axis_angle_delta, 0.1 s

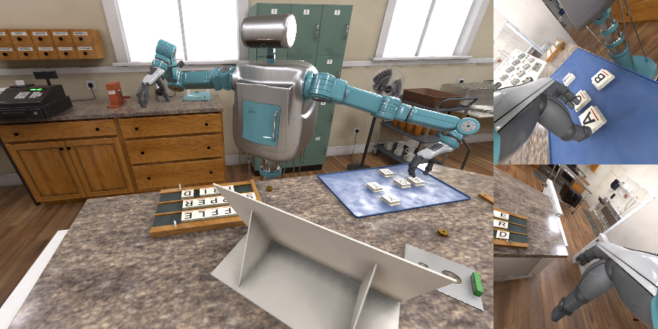R 421 -342 314, 0 0 -100, 100 0 0, 96, tips 15 -12 123, 21 106 124, 4 106 125. L -85 657 54, 3 -1 -100, -72 69 -3, 51, tips 15 -14 125, 21 -79 126, 4 -80 126. Base. Camera 996 546 542, -71 -51 -48, -58 81 -1

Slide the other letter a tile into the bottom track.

left position: -0.2 -0.2 -0.2; rotation: -0.36 0.93 0.10 0.7; gripper: 5.1; thumb: 0.0 0.0 0.0; index: 0.0 0.0 0.0; middle: 0.0 0.0 0.0
base: 0.0 0.0 0.0
